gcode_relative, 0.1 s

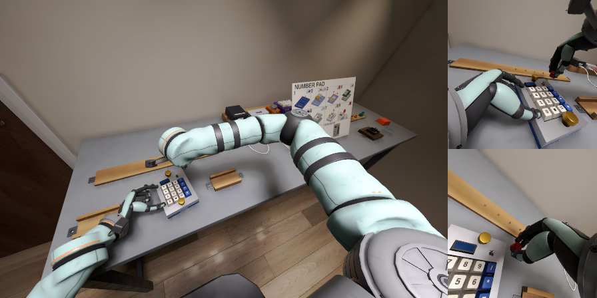R 529 -74 65, 0 -1 -100, 97 -26 0, 14, tips 13 25 104, 20 52 105, 5 51 105. L 451 31 35, 16 -85 -49, -98 -18 -1, 39, tips 17 -4 105, 15 -75 106, 6 -37 61. Base. Camera 175 -36 488, 62 -34 -71, -40 -91 8

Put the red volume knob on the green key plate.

T1 G91 G1 X-6.4 Y9.4 Z1.0 A0.0 B0.3 C-0.9 S0.0
T2 G91 G1 X-0.1 Y0.3 Z0.1 A0.0 B0.0 C0.0 S39.1
